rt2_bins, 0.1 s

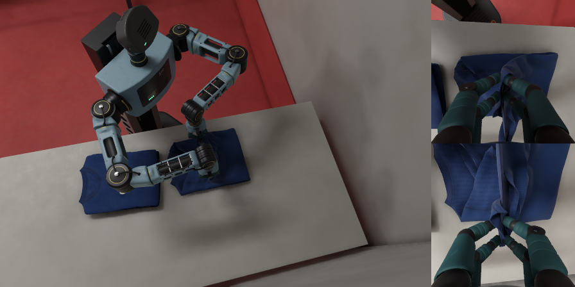R 504 -146 155, 5 7 -100, 65 75 9, 0, tips 18 -10 131, 19 6 131, -19 7 132, -19 -9 131. L 356 -28 154, 5 7 -100, 65 75 9, 0, tips 18 2 130, 19 -9 132, -19 -9 132, -19 7 132. Base. Camera 686 -456 1362, -18 33 -93, 81 58 5

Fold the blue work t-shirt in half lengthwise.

0 128 128 128 128 128 128 255 128 128 128 128 128 128 128 128 128 128 128 128 128 128 128 128 128 128 255 128 128 128 128 128 128 128 128 128 128 128 128 124 124 128
